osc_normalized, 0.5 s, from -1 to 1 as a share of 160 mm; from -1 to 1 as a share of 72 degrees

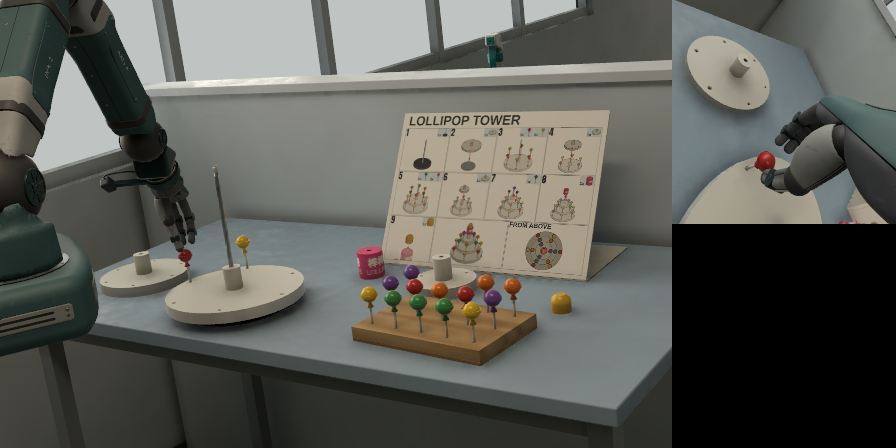R 368 471 118, 7 -8 -99, 44 90 -4, 34, tips 15 22 124, 21 71 125, 4 71 125. Base. Camera 30 -1349 598, 32 91 -26, 92 -36 -13

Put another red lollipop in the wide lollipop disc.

[0.449, -0.181, 0.456, -0.001, -0.017, -0.084, 0.30, 0.000, 0.000, 0.000, 0.000, 0.000, 0.000, 0.000, 0.000, 0.000, 0.000, 0.000, 0.000]
